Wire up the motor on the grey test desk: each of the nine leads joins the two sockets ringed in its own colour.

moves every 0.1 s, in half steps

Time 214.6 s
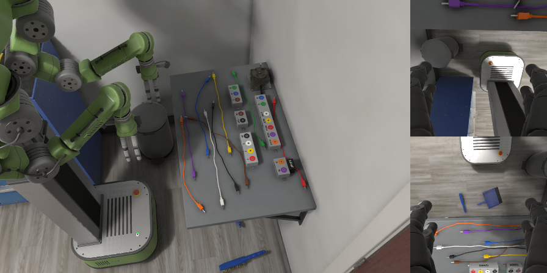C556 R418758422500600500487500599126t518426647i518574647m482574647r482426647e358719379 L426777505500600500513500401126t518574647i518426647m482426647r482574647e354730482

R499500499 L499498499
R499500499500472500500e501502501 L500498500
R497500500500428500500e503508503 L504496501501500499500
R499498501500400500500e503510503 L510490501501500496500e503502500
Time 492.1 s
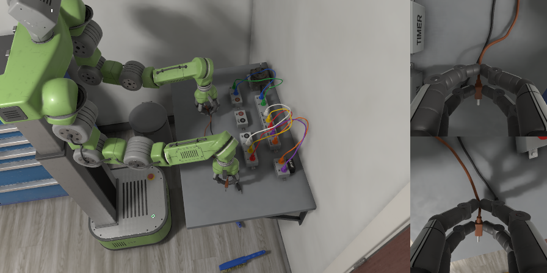C556 R503794403506600506599495486000t518494648i518509648m482511647r482489646e425753406 L486795485507600497408506461000t518506643i518496642m482489645r482511645e408753501

R505458562523520481500e478504509 L520460516488476475500
R509464566525522479500 L523464528488476475500
R513468568523522481500 L525470532489476476500
R513470568523522481500 L526472533488476475500
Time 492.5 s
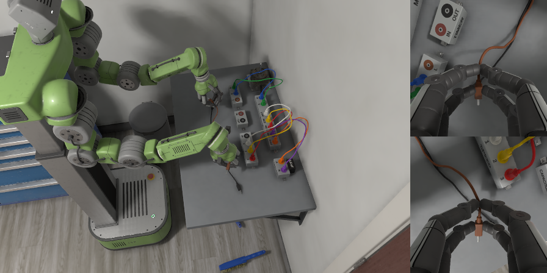C556 R506786418523595521594485468000t518494648i518509648m482511647r482489646e420754408 L492787491527596491419518444000t518506643i518496642m482489645r482511645e404756504

R512474566523522481500 L524476533488476475500
R512474566525522479500 L521476536489476476500
R512474566523520478500 L521478536489476476500
R513476568523520478500 L522478538489476473500
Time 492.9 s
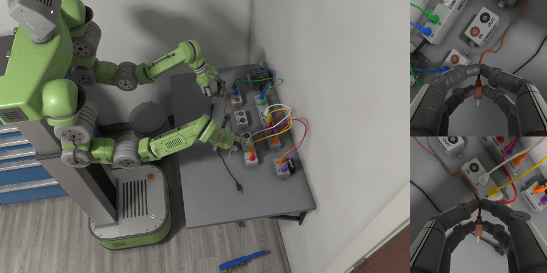C556 R509781432541586531584478450000t518494648i518509648m482511647r482489646e414758410 L498782499545589490434525429000t518506643i518496642m482489645r482511646e400760507

R513476568523522481500 L522478538489476473500
R513478568523522481500 L522480538489476476500
R512478566525520479500i500463476 L522480538489476476500
R512476566523520478500 L521480536489476473500
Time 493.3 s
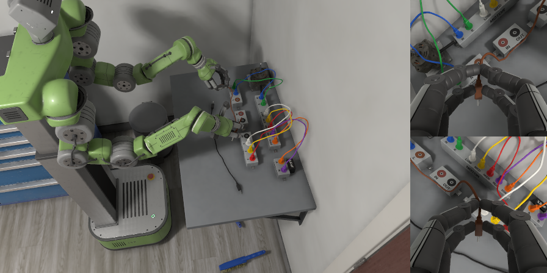C556 R513776447558572537571477434000t518494648i518509648m482511647r482489646e408762413 L504778507562578492454529416000t518506643i518496642m482489645r482511646e396763509

R511478568523522478500 L520480538489476473500t501487493i500517490m500528485r500471485
R511478568525522479500 L520480538489476473500t500494497i500508496m500520491r500480491
R512480566525522479500 L521482536489476476500t500501500i500499501m500510497r500490496
R513482568522522480500 L521480536489476476500t500505502i500492503m500504499r500496499
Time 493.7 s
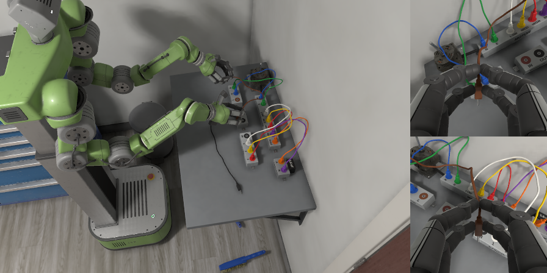C556 R517771462574556537555481419000t518494648i518509648m482511647r482489646e404767416 L509773515576565499475528407000t518508644i518494643m482488646r482512646e393767510

R512486569522522480500 L521480536489476473500
R512490569525522479500 L521482536489476473500t500499499i500500499m500510496r500490496
R512498569523522478500 L519482535491476475500t500489494i500516492m500523489r500477489
R513510568523522478500 L519480535489476476500t500481489i500527484m500533480r500466480
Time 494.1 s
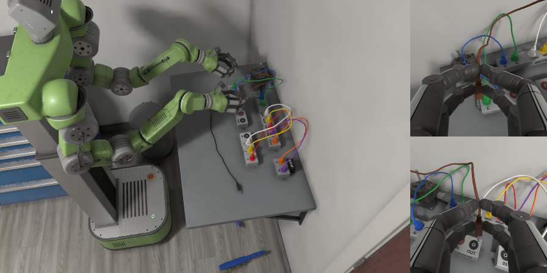C556 R520769477587538531538488408000t518494648i518509648m482511647r482489646e403770420 L514769524586550509497523403000t518506643i518495642m482489646r482512646e391770510

R513528559523520478500 L519482535488476475500i500522487m500532481
R510546548521518481500 L522482535489476473500t500491495i500513493m500524487r500475487
R505560530512512490500 L521484533491476475500t500498499i500503499m500515493r500485493
R503560511504504496500 L519482532489476476500t500505502i500493503m500505498r500495498
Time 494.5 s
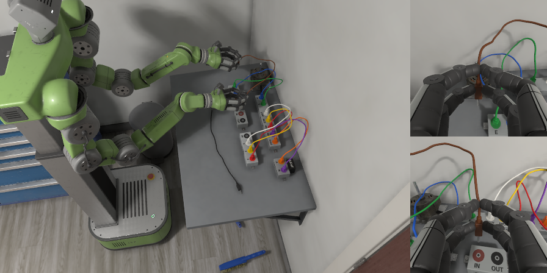C556 R523779486593525525527496404000t518495647i518509648m482511647r482489646e403776424 L519765532591535521518513402000t518507643i518495642m482489646r482512646e391773510

R501544501 L515484525491480480500t500506502i500492503m500504498r500496498
R500524497 L509490517495486485500m500505499
R498510496 L504494507t500494497i500508496m500517493r500483493
R497504497 L500496503500498497500t500483492i500522488m500528485r500471485
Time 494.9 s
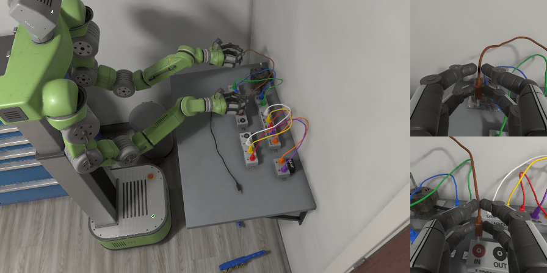C556 R523785486594524526527496404000t518495647i518509648m482511647r482489646e403778424 L522763535592527528527507404000t518508643i518493643m482489646r482512646e392774510

Lt500481491i500526485m500532481r500467481
Lt500488494i500517491m500529484r500471484
Lt500496498i500508497m500520491r500480491
Lt500503501i500498501m500510496r500490496
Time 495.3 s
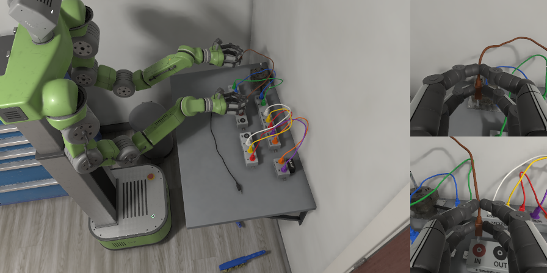C556 R523785486593525526527496404000t518495647i518509648m482511647r482489646e403778424 L522763536592527528527507404000t518506643i518495642m482489646r482511646e392774510

R500498497 L497498497t500507502i500492503m500504498r500496498
L497498494t500506502r500495498
R500498497 Lt500499500i500500501m500510496r500490496
Lt500488495i500516492m500523489r500477489
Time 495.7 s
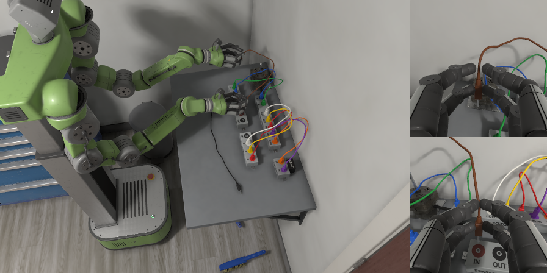C556 R523785486593525526527496404000t518495647i518509648m482511647r482489646e403778424 L522763535592528528527507404004t518510644i518490644m482488646r482512646e392774510

Lt500480490i500528484m500533481r500467481
Li500523486
Lt500492496i500512494m500524488r500476488
Lt500499499i500502499m500514494r500486494
Lt500507503i500492504m500504499r500496499
Lt500506502i500492503
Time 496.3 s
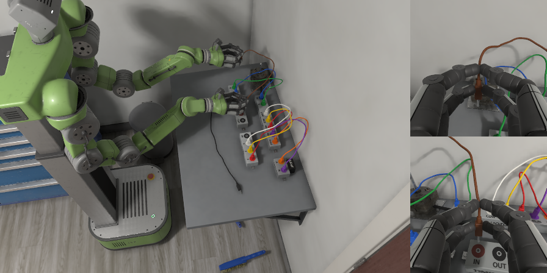C556 R523785486593525526527496404000t518495647i518509648m482511647r482489646e403778424 L522763535592528528527507404000t518508643i518493643m482488646r482512646e392774510

Li500494502
Re500492500 Lt500492497i500510495m500518492r500482492e497490500
R494510497 Lt500483492i500524487m500529484r500470484
R489524498 Lt500481490i500526485m500533480r500467480
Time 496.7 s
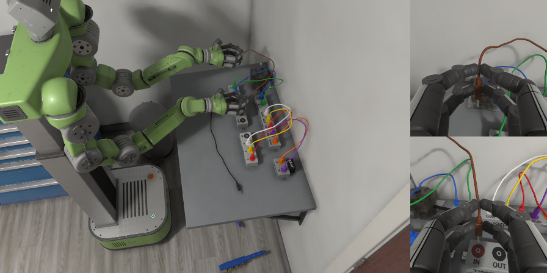C556 R523785486593525526527496404000t518495647i518509648m482511647r482489646e403777424 L522763535592528528527507404000t518506643i518495642m482489646r482512646e392773510

R490528499 Lt500487492i500519489m500531482r500469482
R496518499 Lt500494497i500509496m500522489r500478489
R499512499501500499500 Lt500501500i500500501m500512495r500488495
R497512497 Lt500507502i500491503m500504498r500496498
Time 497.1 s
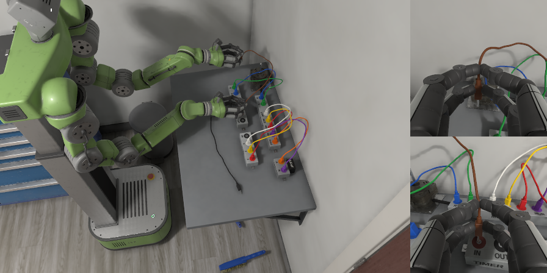C556 R522790486594524526527496404000t518495647i518509648m482511647r482489646e402778423 L522763535592528528527507404000t518507643i518495642m482489646r482512646e392773510

R497508497 Li500492503
R496504499 Lt500502501i500497501m500508497r500492497
R490504496 Lt500490496i500513494m500520491r500479491
R481504493 Lt500481490i500526485m500531482r500469482
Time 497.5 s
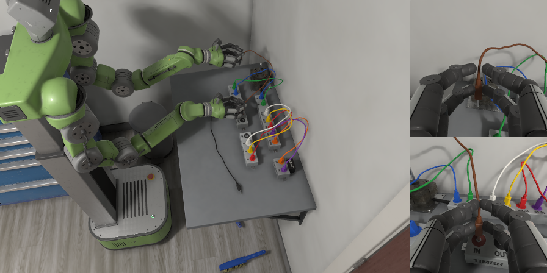C556 R521791485594524526527496404000t518495647i518509648m482511647r482489646e401779423 L521763535592528528527507404002t518509644i518492643m482488646r482512646e392773510

R483504495 Lt500482491i500524486m500533481r500467481
Lt500490495i500514493m500527486r500474486
L497498500t500497499i500505498m500517492r500483492
Lt500504502i500495503m500507498r500493498
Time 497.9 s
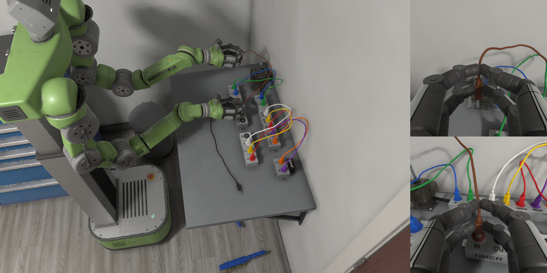C556 R520791485594523526527496404000t518495647i518509648m482511647r482489647e400779422 L522763535592528528527507404000t518507643i518495642m482489646r482512646e392773510

Lt500506502i500492503m500504498r500496498
Lm500505498r500495498
Lt500496498i500506497m500515493r500484493
Lt500485493i500521489m500527486r500473486
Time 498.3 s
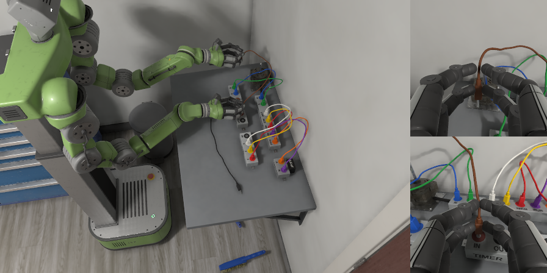C556 R520791485594523526527496404000t518495647i518509648m482511647r482489647e400779422 L522763535592528528527507404000t518508643i518493643m482489646r482512646e392773510

Lt500481490i500527485m500533481r500467481
R494510497 Lt500488494i500517490m500529484r500471484
R494522497 Lt500495498i500507497m500520491r500480491
R496532499 Lt500502501i500497501m500510496r500489496
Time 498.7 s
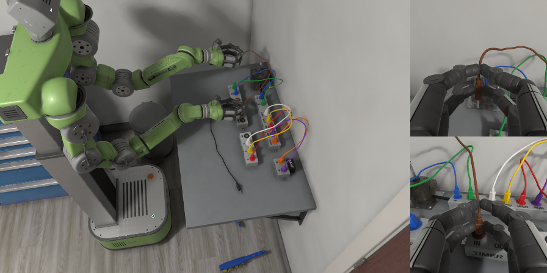C556 R520793485594523526527496404000t518495647i518509648m482511647r482489647e400780422 L521763535592528528527507404000t518507643i518495642m482489646r482512646e392773510

R496532499 Lt500506502i500491504m500504499r500495499
R494536497 Li500492503r500495498
R496532499 Lt500500499i500501500m500510496r500490496
R494534497 Lt500488495i500516492m500523489r500477489
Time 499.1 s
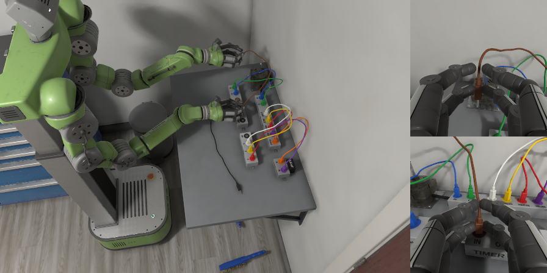C556 R520794485594521526527497404000t518495647i518509648m482511647r482489646e400781422 L521763535592527528527507404004t518510644i518490644m482488646r482512647e392773510

Lt500480490i500528484m500533480r500467480
Lt500484492i500522486
Lt500492496i500513493m500524487r500475487
Lt500499499i500503498m500515493r500485493
Lt500506502i500493503m500505498r500495498
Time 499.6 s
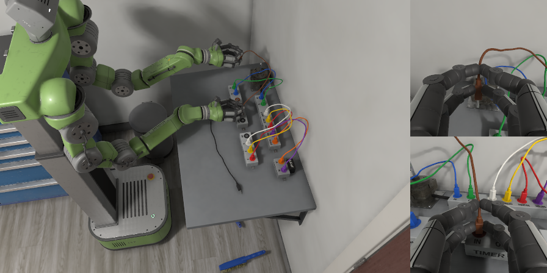C556 R520795485594521526527497404000t518495647i518509648m482511647r482490646e400781422 L521763535592527528527507404000t518507643i518494642m482489646r482512646e392773510

Lt500507502i500492503m500504498r500495498
Lt500505502i500494503r500495498
Lt500493497i500510496m500518492r500482492
Lt500482492i500524487m500529484r500471484
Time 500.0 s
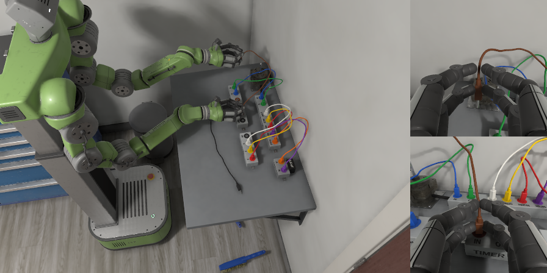C556 R520795485594521526527497404000t518495647i518509648m482511647r482490646e400781422 L521763535592527528527507404000t518508643i518494643m482489646r482512646e392773510

R494528497 Lt500481490i500526484m500533481r500467480
R494510497 Lt500489495i500515491m500527486r500472485
R494496497 Lt500497498i500506497m500518492r500482491
R496494499 Lt500504501i500496502m500508497r500491497
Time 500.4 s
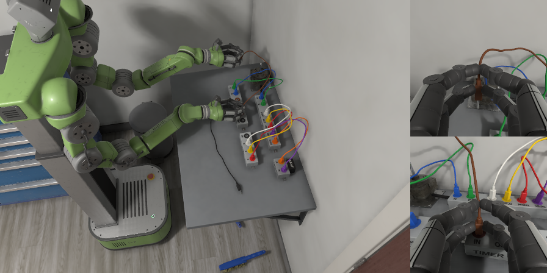C556 R520794485594524526527496404000t518495647i518509648m482511647r482489647e400780422 L522764535592528528527507404000t518506643i518495642m482489646r482512646e392773510

Lt500507503i500492504m500504499r500495499
R493496499 Lt500505502i500493503
Lt500497499i500503498m500513495r500487494
Lt500486493i500519490m500525487r500474486
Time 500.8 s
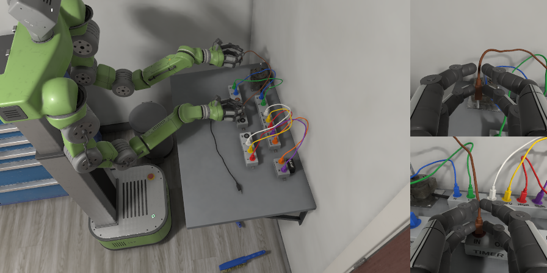C556 R520794485594524526527496404000t518495647i518509648m482511647r482489647e400780422 L522763535592528528527507404002t518509644i518492643m482489646r482512647e392773510

Lt500480490i500527484m500533480r500467480
Lt500486493i500520489m500531482r500469482
Lt500494497i500510495m500522489r500478489
Lt500501500i500500501m500512495r500487495
Lt500507503i500492504m500504499r500495499
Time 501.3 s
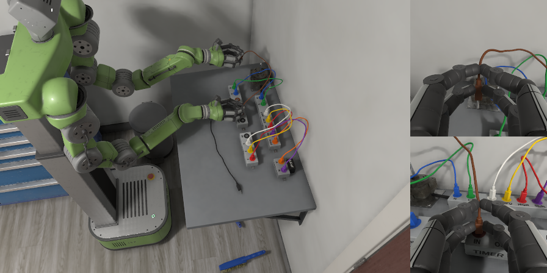C556 R520794485594524526527496404000t518495647i518509648m482511647r482489647e400780422 L522763535592528528527507404000t518507643i518494643m482489646r482512646e392773510

Rt500523486i500466478m500468481r500531481 Lt500506502i500492503
R496498499t500511492i500480488m500481490r500518490 Lt500501500i500498500m500509496r500491496
R496500499t500494498i500500497m500499498r500501498 Lt500489495i500514492m500521489r500478489
Rt500488500i500510499m500507500r500493500 Lt500480490i500527485m500532481r500467481
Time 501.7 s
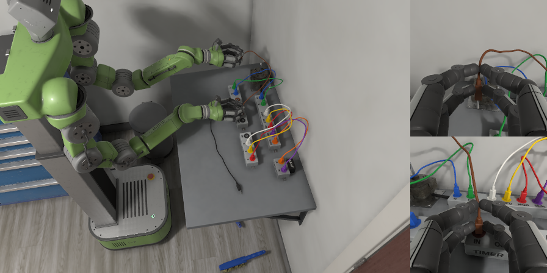C556 R520794485594523526527496404001t518492645i518509646m482513647r482487647e400780422 L521763535592528528527507404000t518506643i518495642m482489646r482512646e392773510

Rt500487501i500512500m500507500r500493500 Lm500532480r500467480
R496498499i500512501m500507500r500493500 Lt500491495i500514493m500525487r500474486
R496496499t500497500i500504500m500503500r500497500 Lt500498499i500504499m500516493r500484493
R494494497t500501500 Lt500505502i500494503m500506498r500494498
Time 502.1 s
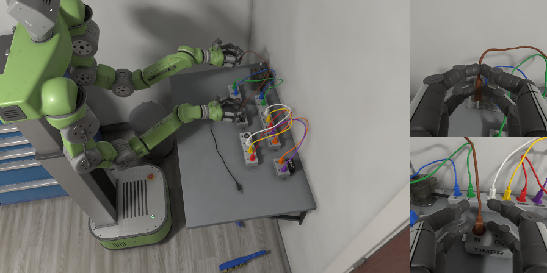C556 R519794485594524526527496404023t518481647i518520646m482519647r482481647e399780421 L521763535592528528527507404000t518507643i518495642m482489646r482512646e392773510

R486486495i500498500m500499500r500501500 L498498493t500506502i500492503m500504498r500496498
R474474489 L497498483m500505498r500495498
R468462478500500503500t500498500i500501500m500501500r500499500 L495498462t500495498i500507497m500515494r500484493
R473448464499502510500 L495498432t500484493i500521489m500527486r500473486
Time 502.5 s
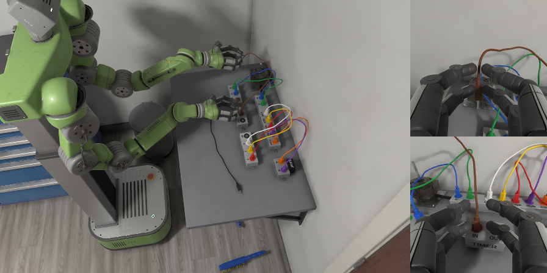C556 R514788481593526525527497404022t518481647i518519646m482519647r482481647e395779419 L521763530592527528527507404000t518508643i518493643m482489646r482512646e391773509

R483442454498506517500 L496506411t500481490i500527485m500533481r500467481
R494446451497508527500 L496520403t500487493i500518489m500530483r500470483
R503450450495508534500 L497540412t500495497i500509496m500521490r500479490
R507452452494508536500 L501562432499500499500t500502500i500499500m500511495r500488495
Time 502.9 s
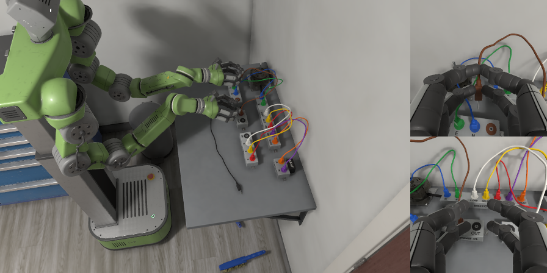C556 R513777471587545520523499403025t518480647i518520646m482520647r482480647e396773418 L521769510592527528527507404000t518507643i518495642m482489646r482512646e391775505

R511454453494508536500 L501574455t500507502i500492503m500504499r500495498
R513454452494508536500 L502570477i500492503
R514456450494508536500 L501556493t500500501i500498501m500509497r500491497
R515456449494508536500 L499536499t500489495i500514493m500521489r500478489
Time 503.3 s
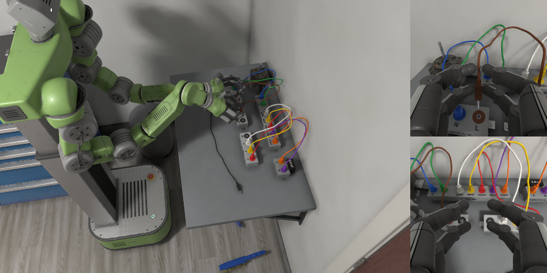C556 R516768460573567513517500402025t518480647i518520646m482520647r482480647e407763421 L522783506592527528528507404005t518511644i518490644m482488646r482512646e389778504

R514460453495508531500 L497518500t500480490i500526485m500532481r500468481
R509468462495506526500 Lt500483491i500523486m500532480r500467480
R504480476498504517500 Lt500491496i500513493m500525487r500474487
R500490489499502507500 Lt500498499i500504499m500516493r500484493
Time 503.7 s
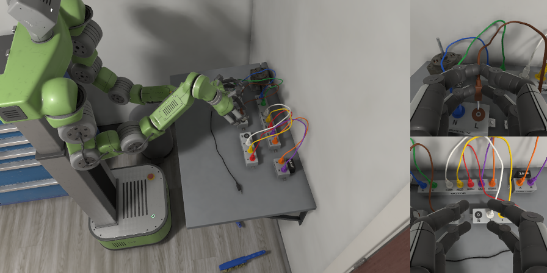C556 R518763453562578509514501401025t518480647i518520646m482520647r482480647e417753423 L522785506592527528527507404000t518506643i518495642m482489646r482512646e389779504

Lt500505502i500494503m500506498r500494498
Lt500506502i500492503m500504499r500495499
hold
Lt500495498i500507497m500515493r500484493
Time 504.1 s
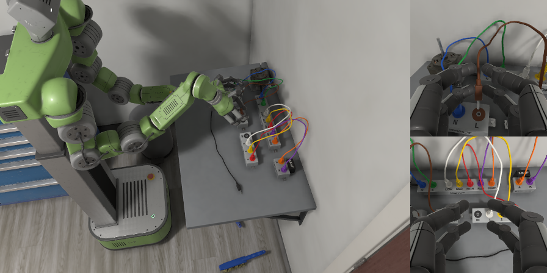C556 R518763453561578509513500401025t518480647i518520646m482520647r482480647e417752423 L521785506592527528527507404007t518511645i518488645m482488646r482513647e389779504

Lt500485493i500521489m500527486r500472485
R499500501 L499498501t500481490i500527485m500533481r500467480
R499500501 Lt500487493i500518490m500530483r500470483
Lt500495497i500509496m500521490r500479490
Lt500502501i500499501m500511496r500488496
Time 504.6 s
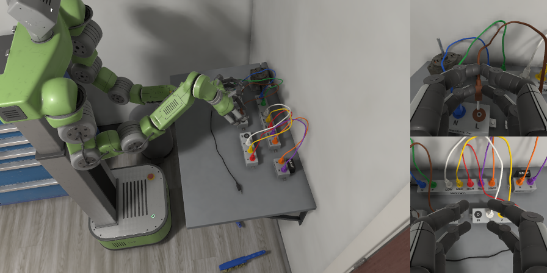C556 R518763453561578509513500401025t518480647i518520646m482520647r482480647e417753423 L522785506592527528527507404000t518507643i518495642m482489646r482512646e389779504

Lt500507502i500492503m500504499r500495498
Li500492503r500495498
Lt500499500i500499500m500510496r500489496
Lt500488495i500515493m500523489r500477489
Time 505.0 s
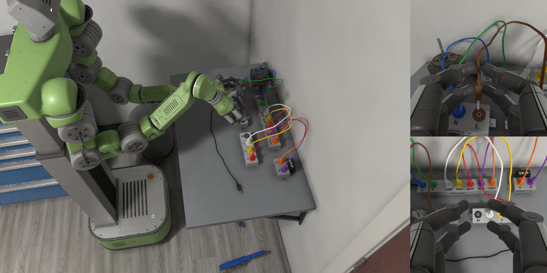C556 R518763453561578509513500401025t518480647i518520646m482520647r482480647e417753423 L522785506592527528527507404004t518510644i518490644m482488647r482512647e389779504

Lt500480490i500527484m500533480r500466480
Li500523486r500467480
Lt500492496i500513494m500524487r500475487
L499496499t500499499i500503499m500515493r500485493
L499488499t500506502i500493503m500505498r500495498
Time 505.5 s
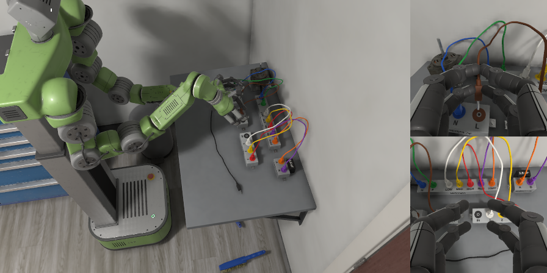C556 R518763453561578509513500401025t518480647i518520646m482520647r482480647e417753423 L522785506592527528527507404000t518507643i518495642m482489646r482512647e389779504

L497472500501500501500t500506502i500492503m500504498r500495498
L493452504502504504500r500495498
L485444513502510510500t500495498i500506497m500514494r500485494
L472450523503518520500t501485493i500520489m500526486r500474486
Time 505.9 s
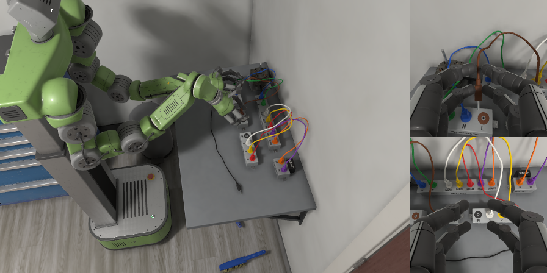C556 R518763453561578509513500401025t518480647i518520646m482520647r482480647e417753423 L520775508592532524522510403000t518508643i518492643m482488646r482512647e389776504

L460464531506524525500t501480490i500527484m500533481r500467480
L453478535505526527500t500487493i500519489m500531482r500469482
L452492537505526527500t500494497i500510496m500522490r500478489
L452500537507526528500t500501500i500500501m500512495r500488495
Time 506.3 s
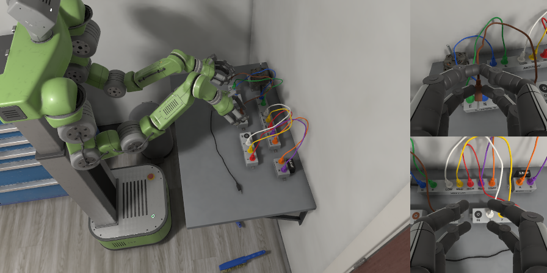C556 R518763453561578509513500401025t518480647i518520646m482520647r482480647e417753423 L510772515587549508500516401000t518506643i518495642m482489646r482511646e385772508

L453506535507526528500t500507503i500492504m500504499r500496499
L453510535505526527500t500506502
L452512534505526527500t500502501i500497501m500507497r500492497
L452514534507526528500t500490495i500513493m500520490r500479490
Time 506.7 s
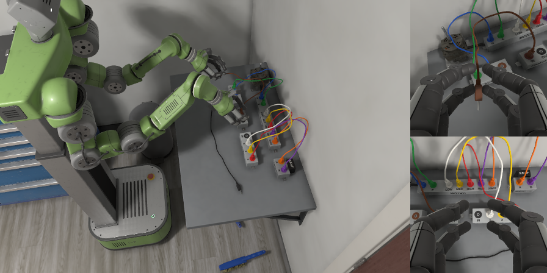C556 R518763453561578509513500401025t518480647i518520646m482520647r482480647e417753423 L499774522576565495477519404006t518511645i518489645m482488646r482513647e384768510

L453516535507526528500t500481490i500526485m500531482r500468481
L453518535507526528500t500482491i500524486m500532481r500467480
L453522535507524528500t500490495i500514492m500526486r500473485
L454526534507524528500t500497499i500505498m500517493r500483492
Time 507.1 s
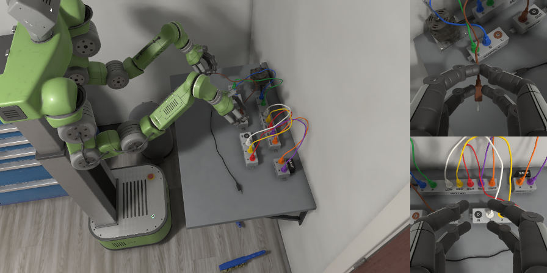C556 R518763453561578509513500401025t518480647i518520646m482520647r482480647e417753423 L489779530559579485456517412000t518506643i518495642m482489646r482511646e386763513

L456528532507526528500t500505502i500495503m500507498r500493498
L458532530507526528500t500507502i500492503m500504499r500495498
L461538527507526528500r500495498
L462544522507526528500t500496499i500505498m500514494r500486494
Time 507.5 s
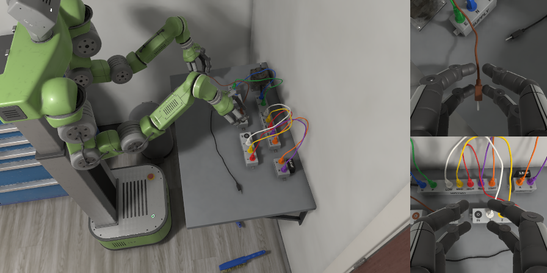C556 R518763453561578509513500401025t518480647i518520646m482520647r482480647e417753423 L479787536538590480436510424008t518512645i518488645m482488647r482513647e390759517

L469548518508524527500t500485493i500520490m500526486r500474486
L479556513508524527500t500480490i500527484m500533480r500467480
L485560508505522524500t500486492i500519488m500530482r500469482
L492556503503512514500t500494497i500509495m500521489r500478489
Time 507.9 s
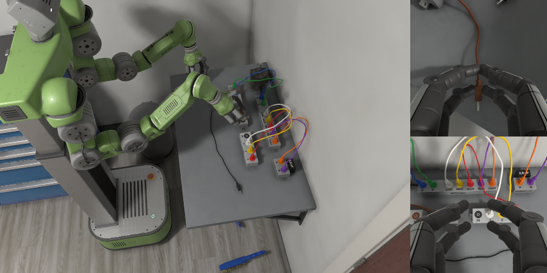C556 R518763453561578509513500401025t518480647i518520646m482520647r482480647e417753423 L475800539517596479423500436000t518506643i518495642m482490646r482512646e396758520

L496546499t500501500i500500501m500512495r500487495
L497530497t500507503i500492504m500504499r500495499
L499516499t500507502i500492503m500504499r500496499
Lt500508502i500490503m500500499r500500499
